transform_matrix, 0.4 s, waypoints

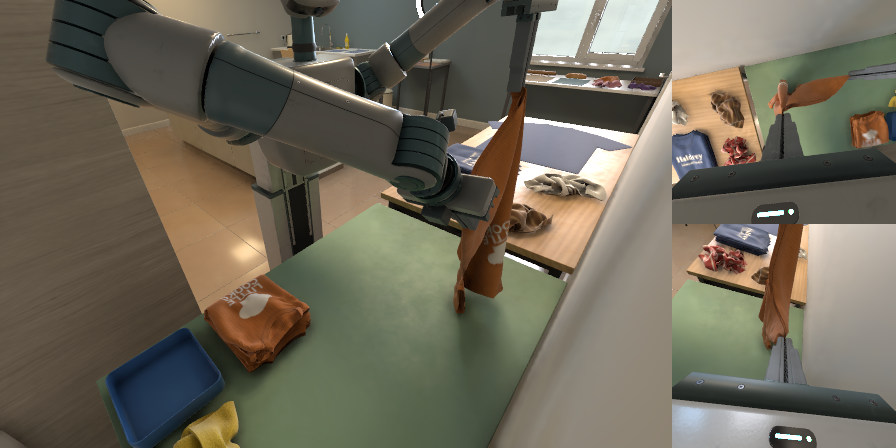R 621 -126 376, 8 71 -70, 99 2 13, 3. L 569 106 563, 9 0 -100, -5 -100 0, 3. Base. Camera 779 -614 699, -59 57 -57, 71 70 -4
right matrix: -0.106 0.991 0.082 0.621 0.703 0.016 0.711 -0.126 0.703 0.133 -0.699 0.376; gripper: 0.003
left matrix: 0.995 -0.048 0.088 0.569 -0.047 -0.999 -0.004 0.106 0.088 0.000 -0.996 0.563; gripper: 0.003
base: 0.000 0.000 0.000

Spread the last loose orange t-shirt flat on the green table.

right matrix: -0.085 0.994 0.075 0.600 0.776 0.019 0.630 -0.139 0.624 0.112 -0.773 0.411; gripper: 0.000
left matrix: 0.927 -0.368 0.077 0.553 -0.366 -0.930 -0.033 0.121 0.084 0.002 -0.996 0.560; gripper: 0.000
